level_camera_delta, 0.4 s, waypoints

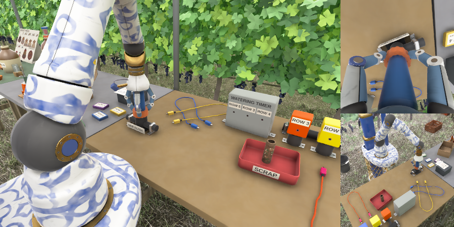R -129 374 719, -1 100 0, -3 0 100, 55, tips 0 -35 146, 31 17 146, -31 17 146. Base. Camera 462, -1 48 88, 100 2 0

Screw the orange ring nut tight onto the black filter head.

R500500501499579499486t500527489i467482482m533481483 B500500500
